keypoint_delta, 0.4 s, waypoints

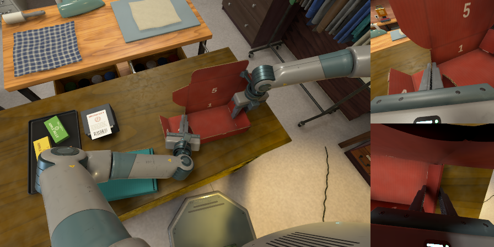R 283 750 399, -2 100 0, 96 2 28, 37. L 35 743 370, 6 40 91, 100 0 -6, 2. Base. Camera 781, 5 91 42, 100 -5 0

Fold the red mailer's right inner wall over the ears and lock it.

R502501500512501505499499501 L500500500495500501504500500 B500500500
